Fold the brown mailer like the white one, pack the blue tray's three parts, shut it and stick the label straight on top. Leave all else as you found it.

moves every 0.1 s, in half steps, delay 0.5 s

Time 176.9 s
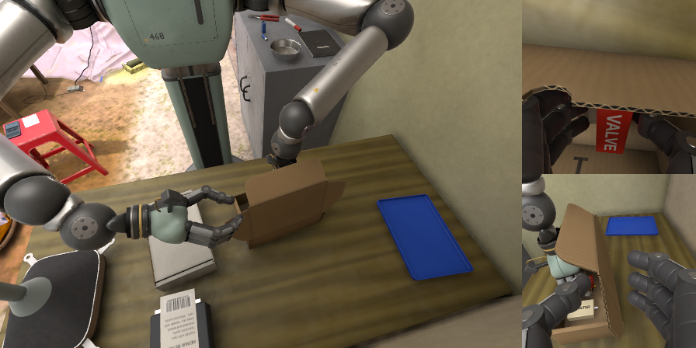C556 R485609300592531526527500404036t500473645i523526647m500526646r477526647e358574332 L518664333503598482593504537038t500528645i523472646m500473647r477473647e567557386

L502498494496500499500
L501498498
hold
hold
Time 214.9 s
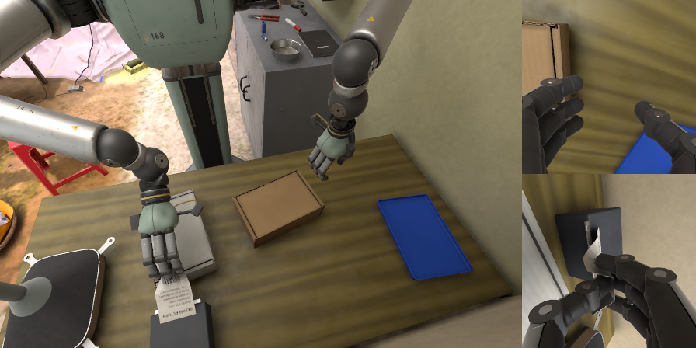C556 R452632279521547414511412454000t500494642i523497643m500506647r477501644e365560328 L551634348512599503588488546050t500535645i523467647m500467647r477467647e576535404

R579468558540432518500e496458499
R588478563534424512500e500478500
R590486563525422502500e507498498 Le499502497
R591494560519422494500e517514493
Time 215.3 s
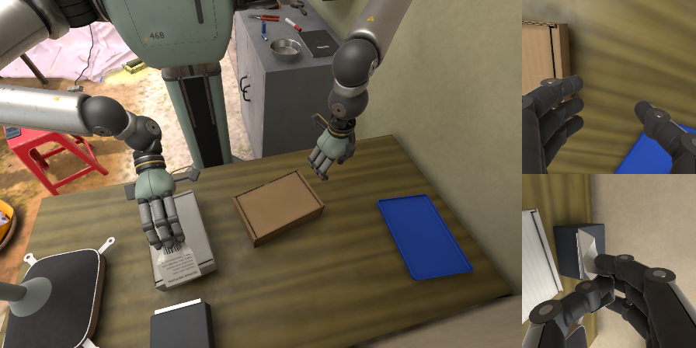C556 R455619291533548418520412457000t500494643i523496643m500506647r477500643e357563331 L551634348512599503588488546050t500535645i523467647m500467647r477467647e576535404

R593504556515422486500i500499500m500485493e536522489
R594518552511422481500e544538488
R597528551506424472500e564554487
R595534548499426461500e571564491
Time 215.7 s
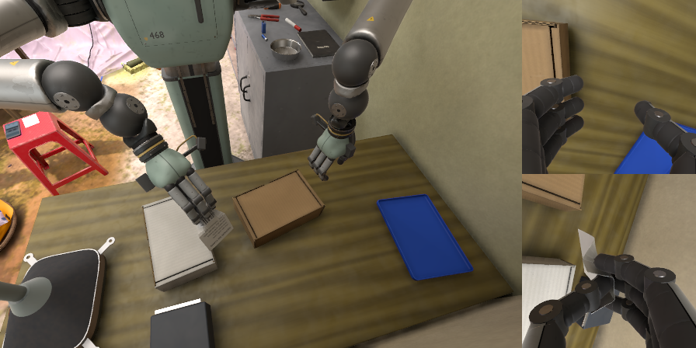C556 R473613304558569457554428456000t500494643i523496643m500506648r477500643e355557331 L552634348512599503588488546050t500535645i523467647m500467647r477467647e576535404

R590536546491430452500e580562494
R570532537487444457500
R550520526489460466500
R524508515494480481500
